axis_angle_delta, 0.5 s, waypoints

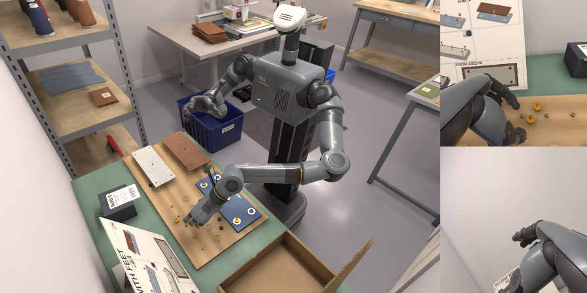R 517 -4 359, 40 92 4, 85 -39 37, 96, tips 17 -13 122, 29 106 123, 6 107 125, -18 107 121. L 709 134 66, 6 -47 -88, -97 -24 6, 18, tips 17 -23 124, 26 -70 125, 6 -44 75, -13 -41 66. Base. Camera 997 610 884, -50 -56 -66, -74 67 -1

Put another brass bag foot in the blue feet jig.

right position: 0.0 0.0 0.0; rotation: -0.16 -0.66 0.74 0.1
left position: 1.2 -1.9 -2.7; rotation: 0.58 -0.40 0.71 0.5; thumb: 0.0 0.0 0.0; index: 0.0 0.0 0.0; middle: 0.0 0.0 0.0; ring: 0.0 0.0 -0.1
base: 0.0 0.0 0.0
